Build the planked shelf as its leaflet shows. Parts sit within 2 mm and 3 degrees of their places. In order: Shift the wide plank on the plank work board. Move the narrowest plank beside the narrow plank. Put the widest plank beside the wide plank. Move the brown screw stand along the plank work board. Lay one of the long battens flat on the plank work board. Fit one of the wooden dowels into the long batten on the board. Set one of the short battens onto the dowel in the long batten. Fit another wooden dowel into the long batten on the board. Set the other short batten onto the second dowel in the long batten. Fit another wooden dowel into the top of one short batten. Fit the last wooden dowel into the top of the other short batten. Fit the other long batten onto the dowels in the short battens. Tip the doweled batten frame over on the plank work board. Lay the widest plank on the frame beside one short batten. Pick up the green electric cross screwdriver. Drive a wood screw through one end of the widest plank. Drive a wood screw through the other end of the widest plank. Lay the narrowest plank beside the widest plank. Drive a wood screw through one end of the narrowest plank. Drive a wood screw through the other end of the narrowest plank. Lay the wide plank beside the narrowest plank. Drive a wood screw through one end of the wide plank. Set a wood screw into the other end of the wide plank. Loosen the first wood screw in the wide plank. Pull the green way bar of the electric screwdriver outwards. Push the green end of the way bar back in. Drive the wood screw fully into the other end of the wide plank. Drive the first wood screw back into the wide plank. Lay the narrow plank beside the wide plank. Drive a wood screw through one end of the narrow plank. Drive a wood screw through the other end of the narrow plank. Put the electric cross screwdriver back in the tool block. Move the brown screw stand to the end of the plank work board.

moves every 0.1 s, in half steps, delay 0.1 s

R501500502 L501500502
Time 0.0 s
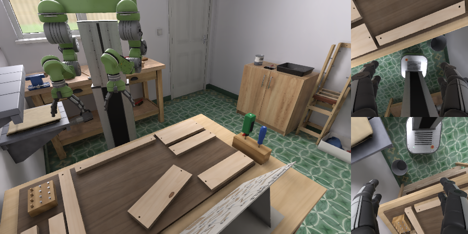C532 R354620463500600500597500524126t518426647i518574647m482574647r482426647e334581534 L423614470500600500403500476126t518574647i518426647m482426647r482574647e431578542

hold
L504500500499500498500
R499498503 L512502498499498494500
L524504493496496489500
L534506490494494485500
L543504487492494482500e501504502
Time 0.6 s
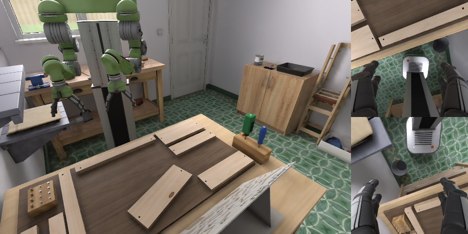C532 R354620464500600500597500524126t518426647i518574647m482574647r482426647e334581534 L426615469504600499403504475126t518574647i518426647m482426647r482574647e431579542

L551504485492494477500e501502502
L558502481490492474500e501502502
L568500478487490468500e501506502
L574496472483490466500e500506504
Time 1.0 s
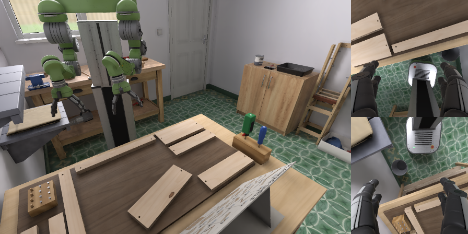C532 R354620464500600500597500524126t518426647i518574647m482574647r482426647e334581534 L436616466519598494406516470126t518574647i518426647m482426647r482574647e432580542

L579490469479492464500e500508504
L583484464477492460500e500510504
L583476460474492458500e501512502
Re500498500 L583466455470494455500e501514502
